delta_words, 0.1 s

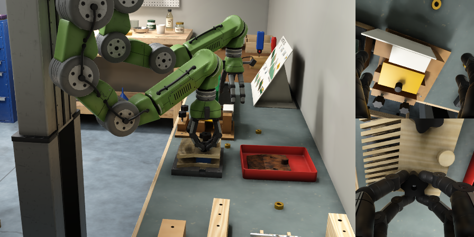R 89 534 1324, 0 100 0, 100 0 5, 12, tips 20 -15 146, 18 13 145, -18 9 144, -18 -8 144. L 210 476 1688, 0 100 0, 20 0 -98, 126, tips 18 74 147, 18 -74 147, -18 -74 147, -18 74 147. Base. Camera 620, 0 32 95, 100 -1 0

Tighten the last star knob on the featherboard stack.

R left 1 up 1 away 2 cw 1 open 3t500498500i500502500m500502500r500498500 L right 0 B500500500
